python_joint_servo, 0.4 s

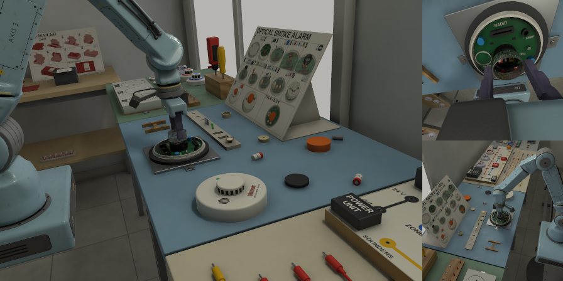R joints 7 23 14 120 -20 44 2, 477 32 68, 0 0 -100, 0 -100 0, 49. Torso joints 440. Base. Camera 302 -836 384, 28 88 -38, 94 -33 -9
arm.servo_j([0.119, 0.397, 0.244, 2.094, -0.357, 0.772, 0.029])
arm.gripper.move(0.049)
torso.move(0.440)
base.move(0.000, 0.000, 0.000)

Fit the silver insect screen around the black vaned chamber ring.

arm.servo_j([0.116, 0.408, 0.240, 2.100, -0.357, 0.752, 0.038])
arm.gripper.move(0.045)
